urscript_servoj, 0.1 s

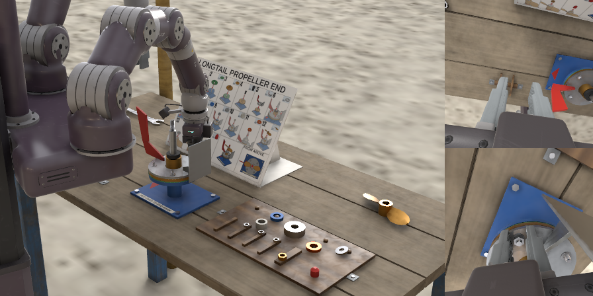R joints -40 56 33 54 0 36 80, 428 121 104, 0 0 -100, -64 -77 0, 22. L joints 33 28 11 100 0 41 -18, 401 414 307, 0 0 -100, 26 -97 0, 30. Torso joints 857. Base. Camera -368 -1420 945, 45 79 -42, 87 -50 0
servoj([-0.7000, 0.9835, 0.5802, 0.9471, -0.0015, 0.6321, 1.3961]) # right
rq_move(196) # right
servoj([0.5824, 0.4890, 0.1946, 1.7420, 0.0006, 0.7123, -0.3176]) # left
rq_move(173) # left
set_torso([0.857])
set_base([0.000, 0.000, 0.0000])

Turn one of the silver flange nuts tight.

servoj([-0.6994, 0.9795, 0.5985, 0.9238, 0.0032, 0.6345, 0.9381]) # right
servoj([0.5822, 0.4913, 0.1903, 1.7449, 0.0004, 0.7112, -0.3171]) # left
set_base([0.000, 0.000, -0.0001])
